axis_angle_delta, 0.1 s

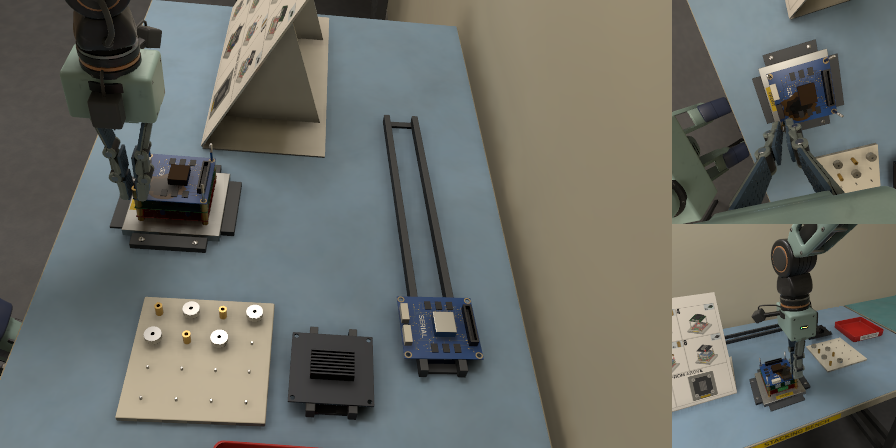R 377 101 81, 0 0 -100, 100 0 0, 8. Base. Camera 585 -499 675, 6 68 -73, 100 1 9

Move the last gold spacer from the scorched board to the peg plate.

position: 0.0 0.0 0.4; gripper: 0.0
base: 0.0 0.0 0.0
